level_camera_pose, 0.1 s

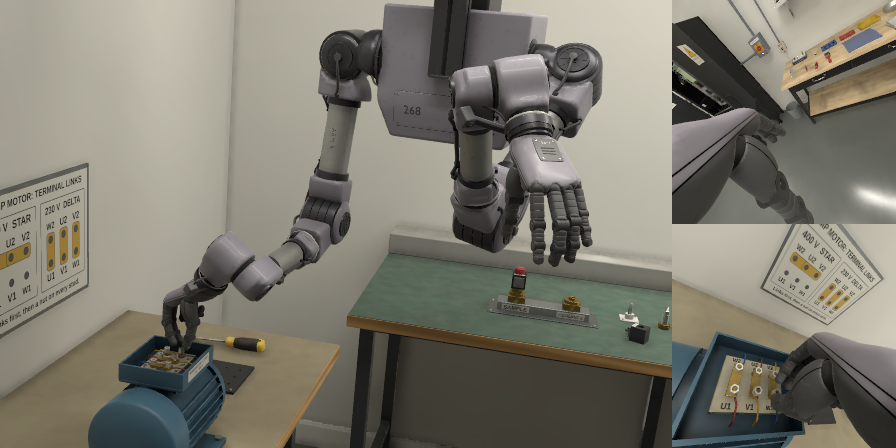R -253 655 1511, 0 100 1, -78 0 62, 14, tips 15 32 124, 22 61 125, 5 61 125, -11 40 66, -27 37 60. L 271 284 1053, 0 100 0, -24 0 97, 96, tips 15 12 123, 26 -105 124, 5 -106 125, -16 -106 122, -40 -102 103. Base. Camera 883, 2 26 97, 100 -7 0
R437664628500600501422500562014t500500500i500500500m500500500r500500500l500500500 L568571513500600500476500597096t500500500i500500500m500500500r500500500l500500500 B500500500

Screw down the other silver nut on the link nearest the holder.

R437664628501600500406501534014r500499500
